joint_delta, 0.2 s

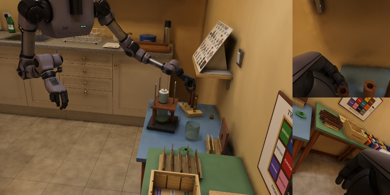R joints -20 3 139 0 -80 0, 346 -285 251, 2 -5 -100, 100 2 2, 24, tips 15 27 125, 22 66 125, 5 66 125, -11 40 66, -27 38 60. L joints 14 35 52 20 -28 64, 521 650 123, 43 -20 -88, -43 -90 0, 18, tips 15 -29 125, 22 -60 126, 5 -62 125, -11 -40 66, -27 -38 60. Torso joints 631. Base. Camera 1352 -854 792, -58 70 -40, 75 65 5

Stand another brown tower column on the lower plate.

R500500500500500500499t500500500i500500500m500501500r500500500l500500500 L500500500500500500482t501486496i500502498m500507498r500499498l500500498
